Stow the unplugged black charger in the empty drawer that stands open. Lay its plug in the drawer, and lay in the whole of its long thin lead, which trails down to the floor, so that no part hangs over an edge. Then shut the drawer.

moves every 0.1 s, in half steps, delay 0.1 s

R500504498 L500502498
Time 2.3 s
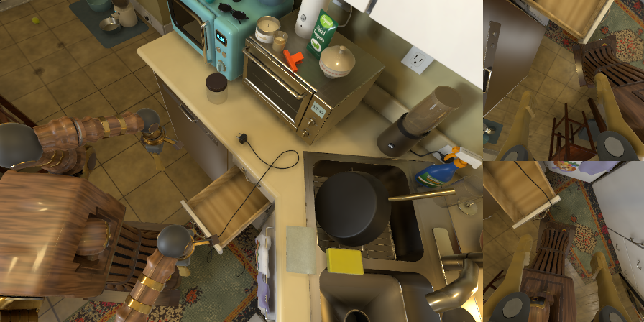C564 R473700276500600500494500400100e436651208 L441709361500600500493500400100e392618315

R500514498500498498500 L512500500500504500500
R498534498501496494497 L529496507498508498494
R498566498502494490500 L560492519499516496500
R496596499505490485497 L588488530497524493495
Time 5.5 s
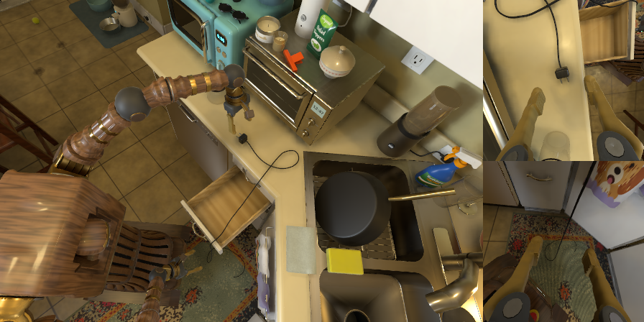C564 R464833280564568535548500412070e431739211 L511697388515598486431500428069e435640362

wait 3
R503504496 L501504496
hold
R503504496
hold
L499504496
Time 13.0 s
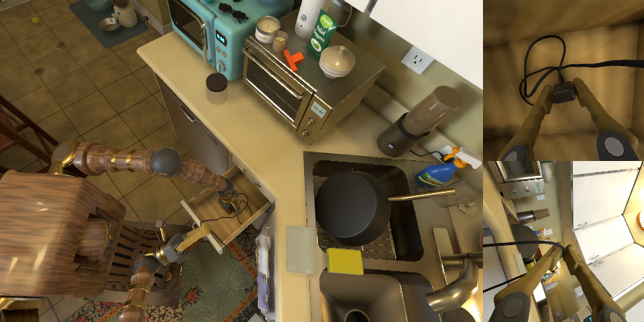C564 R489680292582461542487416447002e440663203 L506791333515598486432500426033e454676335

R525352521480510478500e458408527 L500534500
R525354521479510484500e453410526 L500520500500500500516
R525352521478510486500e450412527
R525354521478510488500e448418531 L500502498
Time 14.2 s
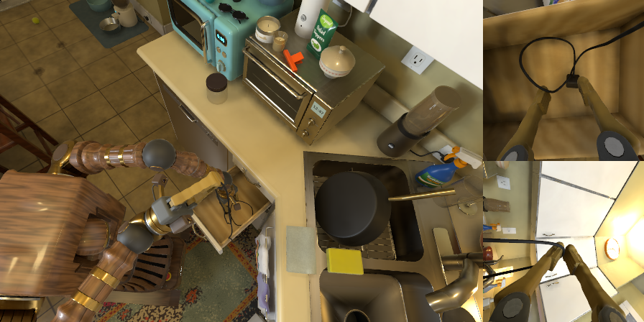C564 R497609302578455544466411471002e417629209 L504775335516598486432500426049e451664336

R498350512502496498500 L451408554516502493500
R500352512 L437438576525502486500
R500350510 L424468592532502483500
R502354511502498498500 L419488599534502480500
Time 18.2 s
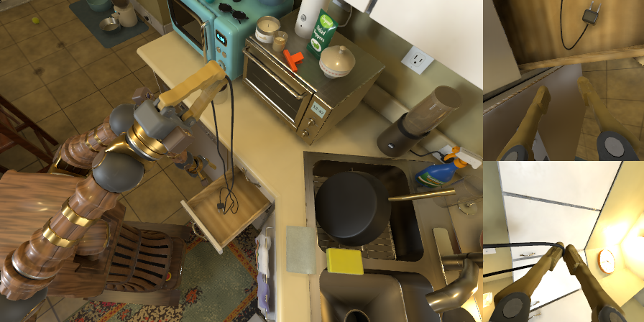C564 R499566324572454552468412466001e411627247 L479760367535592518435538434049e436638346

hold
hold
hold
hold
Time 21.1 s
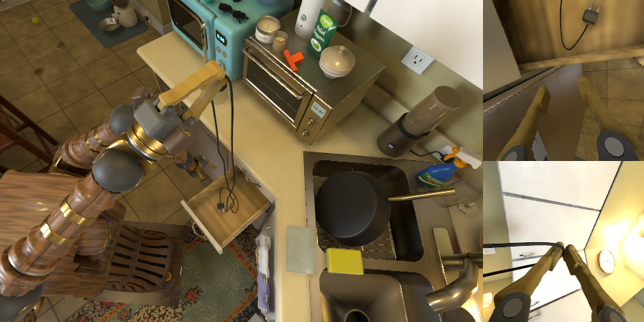C564 R499566325572454552468412466001e409626248 L479760367535592518435538434049e436638346

hold
R502508490e490510541
Re492512541
hold
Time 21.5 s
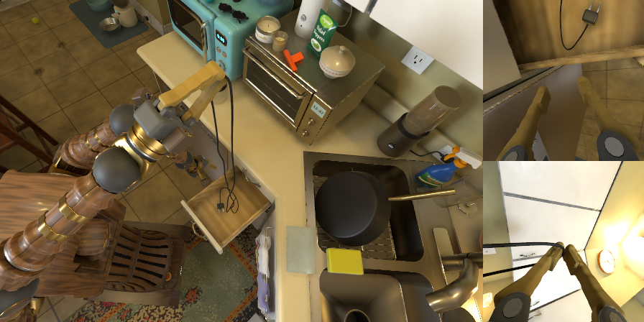C564 R499566324572454553468412466001e407625250 L479760367535592518435538434049e436638346

R501510492e495514538
R505526497498496502500e498510524
R506548501493492507500e503504505
R511586508487486514500e514500478
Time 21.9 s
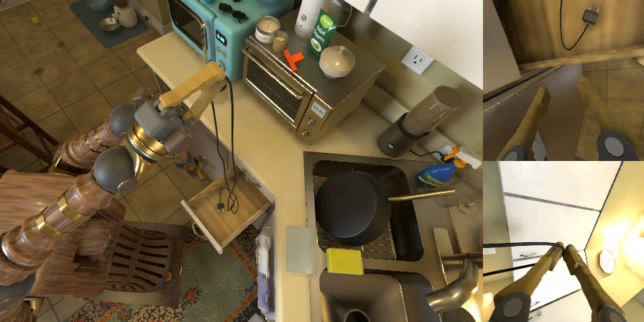C564 R499567325571454553468411466001e405625252 L479760367535592518435538434049e436638346

R514616515482480519500e528502456
R514640521478476522500
R512650525475472524500
R509656526473470524500
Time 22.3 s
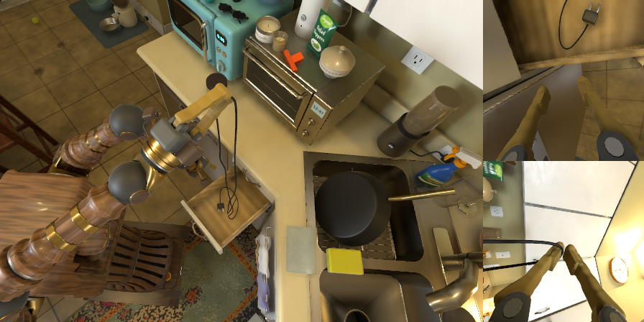C564 R501582327570465562479407471001e406623244 L479760367535592518435538434049e436638346

R508658524473470524500
R508658522473470524500
R507658518473472524500
R506658513475478524500
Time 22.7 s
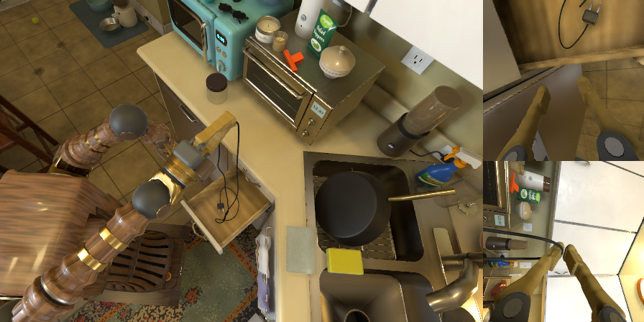C564 R503606332563483576495402483001e417628232 L479760367535592518435538434049e436638346

R504658509479484525500
R503660507482492523500
R503660505483496523500
R504662501483498523500
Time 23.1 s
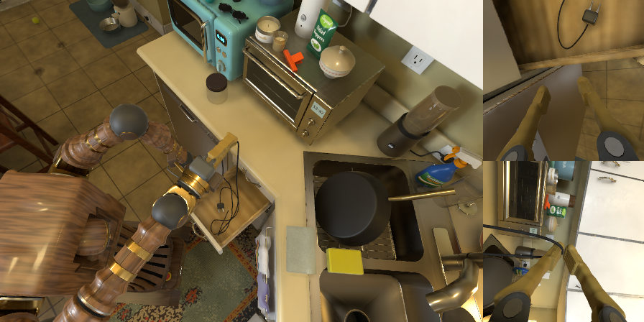C564 R504631334556501583509401495001e427636226 L479760367535592518435538434049e436638346

R502662498483498523500
R503662496483500523500
R501662496483500523500
R501660496483500523500
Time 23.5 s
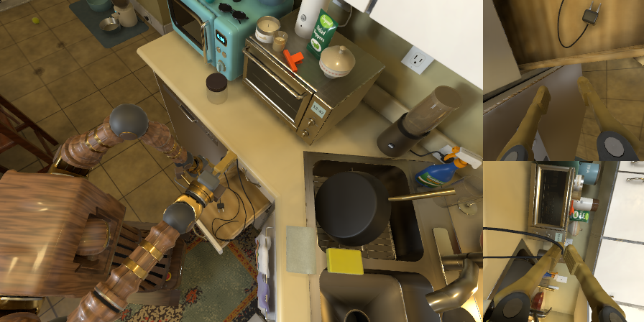C564 R504656334555515583521402503001e429639226 L479760367535592518435538434049e436638346

R501660496483500525500
R501662496484502530500
R501660496486504534500
R499660496485508538500
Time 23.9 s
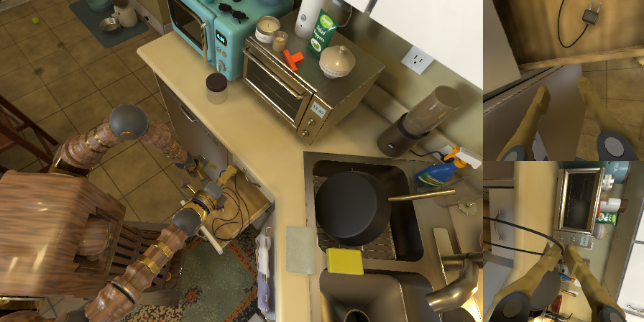C564 R504680334552529581534407512001e433644229 L479760367535592518435538434049e436638346

R501660496485510540500
R501660496487510540500
R499660496486510542500
R497662493486510542500
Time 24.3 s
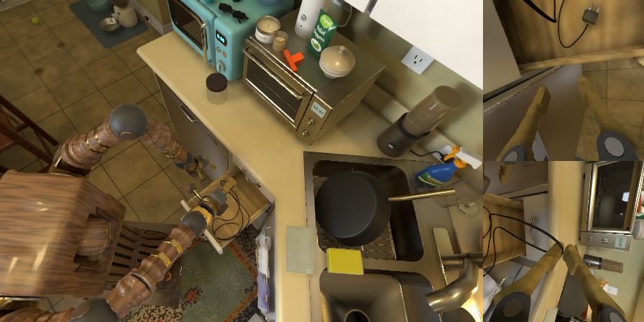C564 R504705334547545576553417516001e437652234 L479760367535592518435538434049e436638346

R496660491486510542500
R492656490486512542500e521582553
R490650486484512542500e514578555
R487642483485516538500e508570558
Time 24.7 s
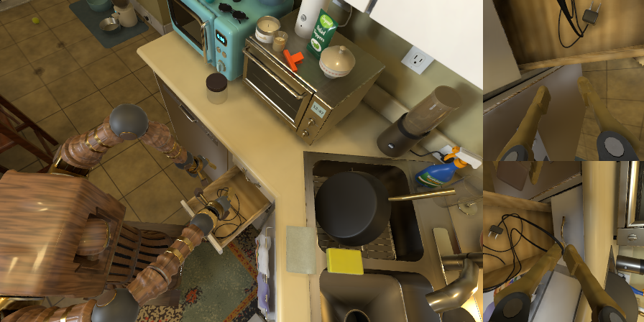C564 R504730334539561569572433518001e442665238 L479760367535592518435538434049e436638346

R485634481483518536500e501564559
R482630476484520534500e497560558
R480626474484522534500
R477624471481524535500
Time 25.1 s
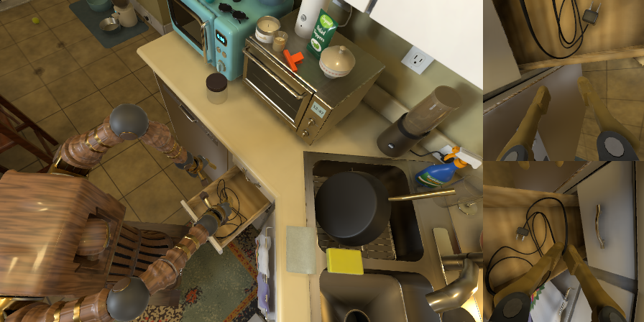C564 R502752331531573561585450516001e444675244 L479760367535592518435538434049e436638346

R477618471482522533500
R478600474484520530500
R484580479488514522500
R488550486e493540525
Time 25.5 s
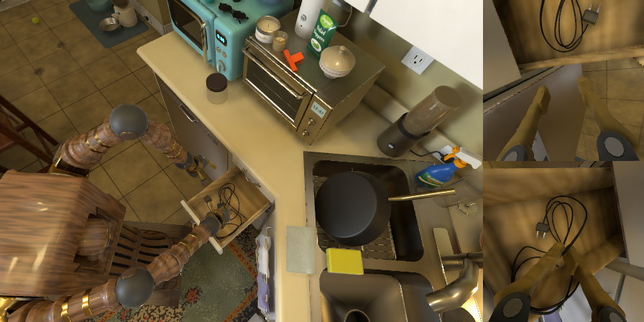C564 R498770327523583550594468509001e444684250 L479760367535592518435538434049e436638346

R494528491497504508500e493526515
Re496518509
R499504496500502502500
hold
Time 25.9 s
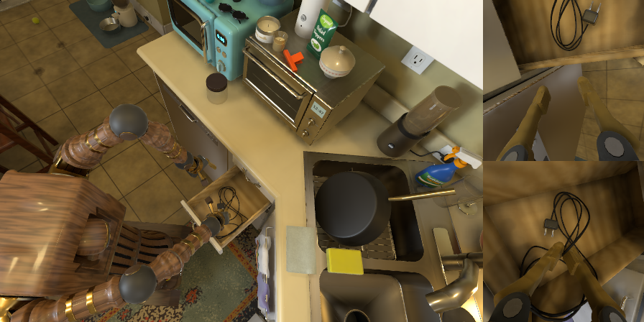C564 R497776326520586547596474507001e444688251 L479760367535592518435538434049e436639346

hold
hold
R500502498500500500540
R500502498500500500540
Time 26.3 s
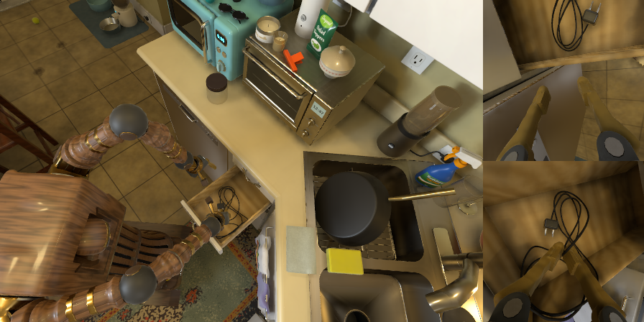C564 R497776326520586546597475506001e444688251 L479760367535592518435538434049e436639346

R498502498500500500540
R498502498500500500540
R499502496500500500540
R501502496500500500536
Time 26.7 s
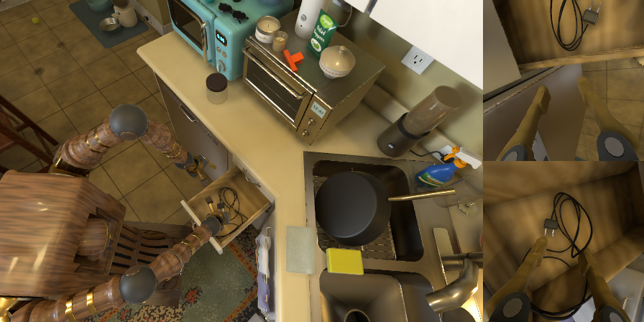C564 R497776326520586546596475506064e444688251 L479760367535592518435538434049e436639346

hold
hold
R499500496
R494490489496500501500
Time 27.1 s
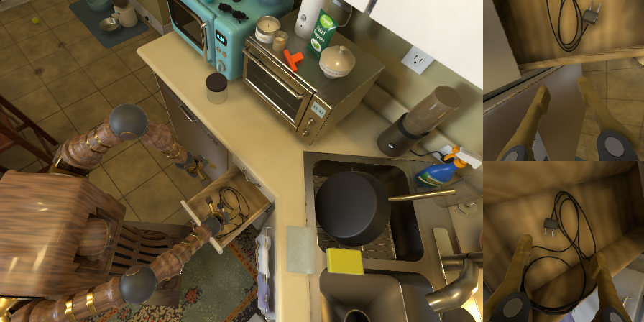C564 R497776326520586546596474506100e444688251 L479760367535592518435538434049e436639346

R486474479491500502500
R478452465487502506500
R468434455480502509500
R456424449473502513500e480408509
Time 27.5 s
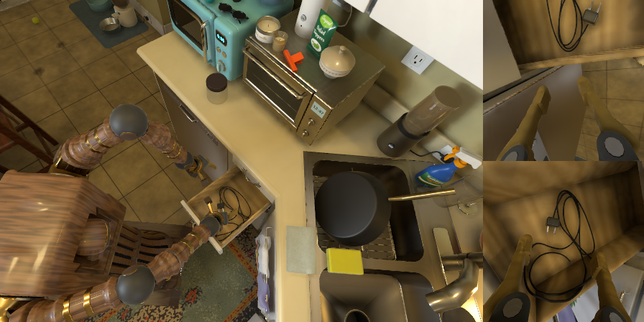C564 R496773324519588543597476507100e443683251 L479760367535592518435538434049e436639346

R446422449467502516500e476414510
R442424453462500517500e478432508
R441430455462500517500e480446507
R450442462467500514500e487468504
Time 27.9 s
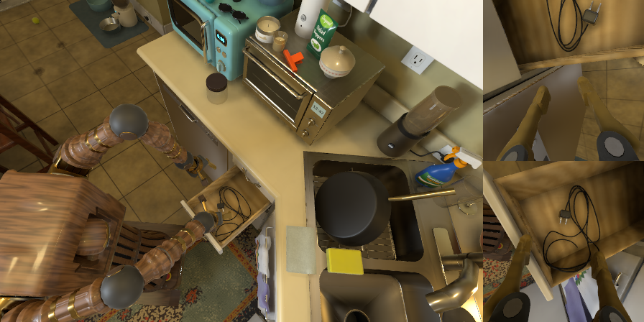C564 R488760317513595529598484509100e440668250 L479760367535592518435538434049e436638346

R463454471474500511500e491484502
R477472480e494494511
Re496502511
hold
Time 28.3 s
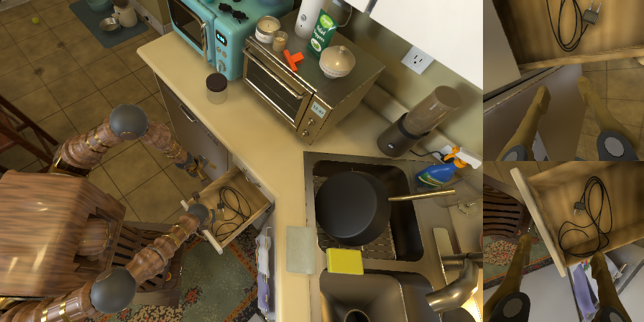C564 R481752312507599514599492511100e439662248 L479760367535592518435538434049e436639346

hold
hold
R502502488502508500500 L489500484504498499495
R504500476502516500495 L474500465509494496486
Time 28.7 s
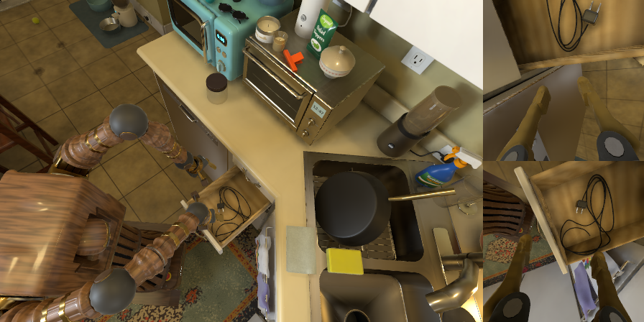C564 R481751311506599513599493511100e439662248 L479760367535592518435538434049e436639346

R508498459504528499500 L453500436516490493500e498498435
R509496449506534499500 L439500422520486489500e495502408
R510496457506530499500 L449500436e496502442
L466500461511494494500e502500502
